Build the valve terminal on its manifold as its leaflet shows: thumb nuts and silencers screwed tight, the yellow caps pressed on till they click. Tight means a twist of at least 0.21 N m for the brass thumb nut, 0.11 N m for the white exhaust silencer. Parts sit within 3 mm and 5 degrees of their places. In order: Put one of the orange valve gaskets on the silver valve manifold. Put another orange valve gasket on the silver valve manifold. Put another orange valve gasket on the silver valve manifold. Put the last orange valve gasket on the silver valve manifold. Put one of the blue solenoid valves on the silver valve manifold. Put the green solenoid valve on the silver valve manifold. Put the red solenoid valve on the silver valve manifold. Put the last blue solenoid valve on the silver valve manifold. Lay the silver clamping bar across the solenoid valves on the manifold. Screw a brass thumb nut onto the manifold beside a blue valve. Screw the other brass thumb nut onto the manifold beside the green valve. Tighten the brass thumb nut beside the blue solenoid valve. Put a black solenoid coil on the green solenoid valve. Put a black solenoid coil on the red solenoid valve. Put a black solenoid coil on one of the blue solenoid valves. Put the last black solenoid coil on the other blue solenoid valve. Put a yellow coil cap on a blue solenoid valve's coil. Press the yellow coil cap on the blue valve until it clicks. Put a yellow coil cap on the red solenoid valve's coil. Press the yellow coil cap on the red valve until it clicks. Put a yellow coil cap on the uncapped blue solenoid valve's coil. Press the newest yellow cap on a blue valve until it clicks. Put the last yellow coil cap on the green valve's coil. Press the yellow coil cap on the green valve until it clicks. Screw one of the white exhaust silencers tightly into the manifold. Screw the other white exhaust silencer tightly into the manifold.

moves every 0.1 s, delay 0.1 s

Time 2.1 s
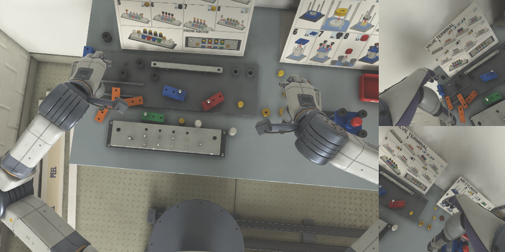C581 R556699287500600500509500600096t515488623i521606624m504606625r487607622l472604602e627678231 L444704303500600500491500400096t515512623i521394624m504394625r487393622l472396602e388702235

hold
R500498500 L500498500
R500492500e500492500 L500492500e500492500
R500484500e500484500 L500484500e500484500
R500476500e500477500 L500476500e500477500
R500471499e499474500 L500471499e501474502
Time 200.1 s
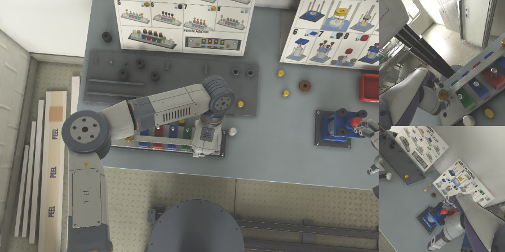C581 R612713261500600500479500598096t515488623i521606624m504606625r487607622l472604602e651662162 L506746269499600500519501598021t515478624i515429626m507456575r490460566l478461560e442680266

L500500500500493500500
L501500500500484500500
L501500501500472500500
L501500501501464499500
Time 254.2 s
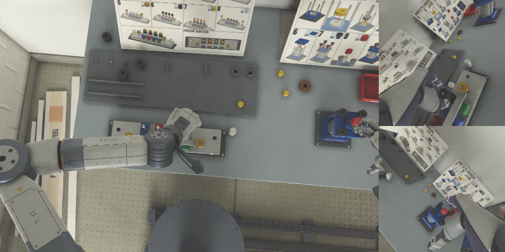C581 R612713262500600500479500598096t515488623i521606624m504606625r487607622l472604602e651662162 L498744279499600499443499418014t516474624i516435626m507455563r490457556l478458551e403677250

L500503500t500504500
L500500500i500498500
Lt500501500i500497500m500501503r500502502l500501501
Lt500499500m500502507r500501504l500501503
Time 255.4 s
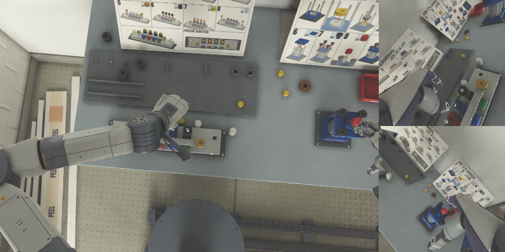C581 R612713261500600500479500598096t515488623i521606624m504606625r487607622l472604602e651662162 L487735289499600499442499418025t515481624i516425626m506457573r490459565l478461559e396669245

L452504546501500500500r500501501e487493487
L451505546e491493491
L452504546
L452505546
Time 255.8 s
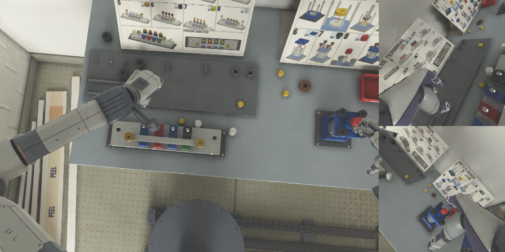C581 R612713261500600500479500598096t515488623i521606624m504606625r487607622l472604602e651662162 L469737307499600500442499418025t515481624i516425626m506457574r490460566l478461560e390667240

L455509544
L458518540
L466528532501500499500
L476537522
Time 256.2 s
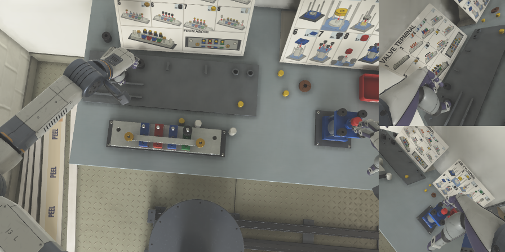C581 R612713261500600500479500598096t515488623i521606624m504606625r487607622l472604602e651663162 L451740323500600499443499418025t515481624i516425626m506457574r490460566l478461560e391668240

L487538513e510517507
L494533506
L498521502
hold
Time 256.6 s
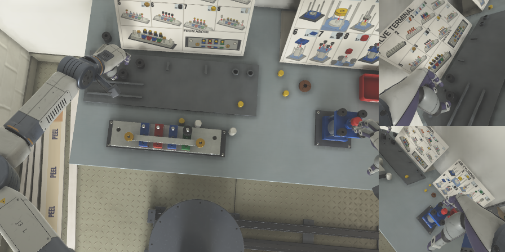C581 R612713262500600500479500598096t515488623i521606624m504606625r487607622l472604602e651662162 L444754330501600500442500418025t515481624i516425626m506457574r490460566l478461560e395675243

L501502500
hold
hold
hold
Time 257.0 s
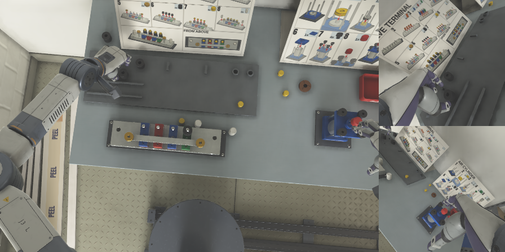C581 R612713261500600500479500598096t515488623i521606624m504606625r487607622l472604602e651662162 L444756330501600500443501418025t515481624i516425626m506457574r490460566l478461560e395676243

L500496500
L500493499
L500497499
L500505500
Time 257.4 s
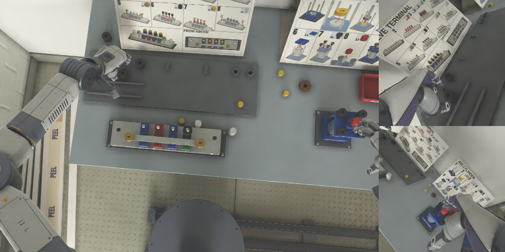C581 R612713261500600500479500598096t515488623i521606624m504606625r487607622l472604602e651662162 L444755330500600500443501418025t515481624i516425626m506457574r490460566l478461560e395676243

L499507500
hold
hold
hold
hold
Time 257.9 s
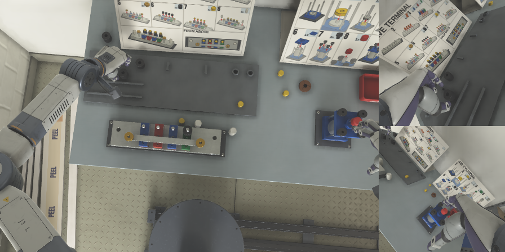C581 R612713262500600500479500598096t515488623i521606624m504606625r487607622l472604602e651662162 L444756330500600500443501418025t515481624i516425626m506457574r490460566l478461560e395677243

L500507500499501501500
L500514501
L500517500
L500514501t500494500i500506500
